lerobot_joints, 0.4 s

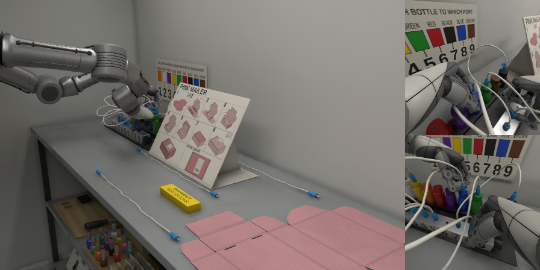R joints 77 31 -90 71 -126 29 -89, 716 59 905, -1 51 -86, 100 0 0, 0, tips 18 40 121, 19 62 123, 7 48 68, -11 46 61. L joints 53 12 0 59 50 -76 -3, 807 121 963, -19 -48 -85, -91 41 -3, 0, tips 18 -39 122, 19 -61 123, 7 -49 67, -11 -46 60. Torso joints 792. Base. Camera 26 -1478 1361, 53 80 -28, 83 -55 -1
{"right_j1.pos": 76.8, "right_j2.pos": 30.6, "right_j3.pos": -89.9, "right_j4.pos": 71.4, "right_j5.pos": -126.2, "right_j6.pos": 28.9, "right_j7.pos": -89.0, "right_grip.pos": 0, "right_thumb_x.pos": 18.0, "right_thumb_y.pos": 39.9, "right_thumb_z.pos": 121.2, "right_index_x.pos": 19.2, "right_index_y.pos": 62.2, "right_index_z.pos": 122.7, "right_middle_x.pos": 6.8, "right_middle_y.pos": 48.3, "right_middle_z.pos": 68.2, "right_ring_x.pos": -10.8, "right_ring_y.pos": 46.2, "right_ring_z.pos": 60.8, "left_j1.pos": 52.7, "left_j2.pos": 12.3, "left_j3.pos": 0.3, "left_j4.pos": 58.5, "left_j5.pos": 50.2, "left_j6.pos": -76.0, "left_j7.pos": -3.0, "left_grip.pos": 0, "left_thumb_x.pos": 17.8, "left_thumb_y.pos": -39.0, "left_thumb_z.pos": 121.6, "left_index_x.pos": 19.2, "left_index_y.pos": -61.4, "left_index_z.pos": 122.8, "left_middle_x.pos": 6.9, "left_middle_y.pos": -49.0, "left_middle_z.pos": 67.5, "left_ring_x.pos": -11.1, "left_ring_y.pos": -46.5, "left_ring_z.pos": 59.9, "t1.pos": 792.0, "forward.pos": 0.0, "left.pos": 0.0, "turn_left.pos": 0.0}

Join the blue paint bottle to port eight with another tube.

{"right_j1.pos": 77.1, "right_j2.pos": 30.9, "right_j3.pos": -89.7, "right_j4.pos": 72.3, "right_j5.pos": -126.6, "right_j6.pos": 29.5, "right_j7.pos": -88.5, "right_grip.pos": 0, "right_thumb_x.pos": 23.0, "right_thumb_y.pos": 70.8, "right_thumb_z.pos": 105.4, "right_index_x.pos": 25.4, "right_index_y.pos": 35.4, "right_index_z.pos": 104.1, "right_middle_x.pos": 6.8, "right_middle_y.pos": 48.3, "right_middle_z.pos": 68.2, "right_ring_x.pos": -10.8, "right_ring_y.pos": 46.1, "right_ring_z.pos": 60.9, "left_j1.pos": 52.5, "left_j2.pos": 12.3, "left_j3.pos": 0.3, "left_j4.pos": 59.6, "left_j5.pos": 50.1, "left_j6.pos": -76.6, "left_j7.pos": -2.3, "left_grip.pos": 0, "left_thumb_x.pos": 21.7, "left_thumb_y.pos": -69.7, "left_thumb_z.pos": 106.0, "left_index_x.pos": 25.4, "left_index_y.pos": -33.4, "left_index_z.pos": 103.8, "left_middle_x.pos": 7.0, "left_middle_y.pos": -49.1, "left_middle_z.pos": 67.4, "left_ring_x.pos": -11.2, "left_ring_y.pos": -46.5, "left_ring_z.pos": 59.9, "t1.pos": 791.8, "forward.pos": 0.0, "left.pos": 0.0, "turn_left.pos": 0.0}
